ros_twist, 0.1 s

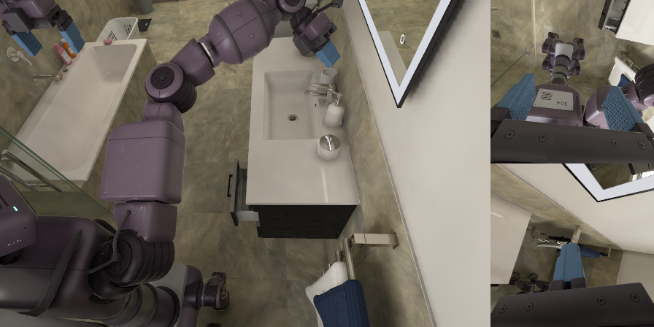R 552 -656 877, -40 -64 -66, -56 -40 73, 0. L 458 -34 1017, 0 0 -100, 0 -100 0, 94. Camera -60 -508 1317, 55 11 -83, 5 -99 -10

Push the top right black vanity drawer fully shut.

right_twist: {linear: {x: 0.078, y: -0.112, z: -0.127}, angular: {x: -0.55, y: 0.19, z: -0.16}}
right_gripper: {position: 0.000}
left_twist: {linear: {x: 0.000, y: 0.000, z: 0.000}, angular: {x: 0.00, y: 0.00, z: 0.00}}
left_gripper: {position: 0.094}
